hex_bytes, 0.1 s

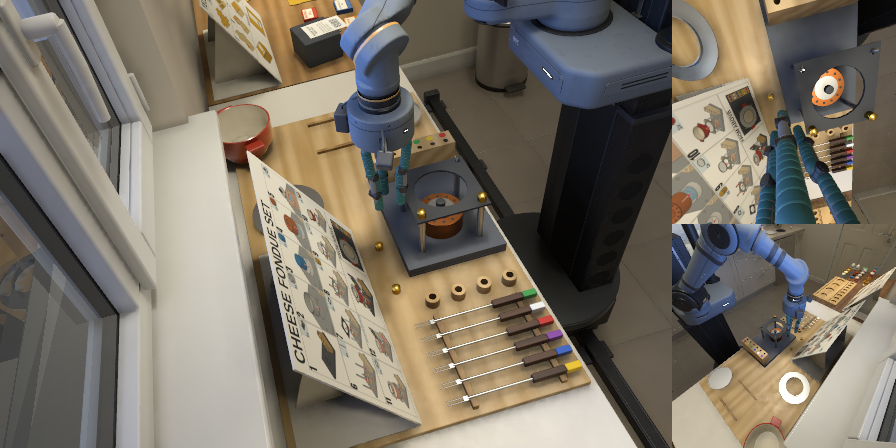R 0 696 701, 0 100 0, 74 0 68, 28. Base. Camera 1662, -10 73 68, 99 13 0

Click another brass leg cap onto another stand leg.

8557D28F87F97FB82DC72800800800
